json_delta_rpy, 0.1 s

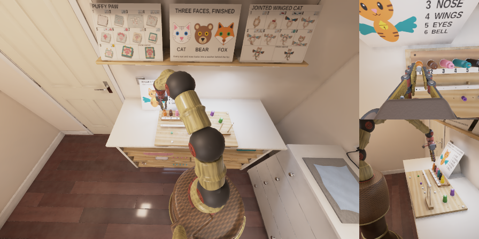R 747 -97 1028, 14 -9 -99, -52 -86 0, 16. Base. Camera 45 153 1812, 52 -31 -80, -50 -87 0

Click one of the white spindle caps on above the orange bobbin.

{"arm": {"position": {"x": -0.3, "y": 0.2, "z": -4.4}, "grip": 0.00}}
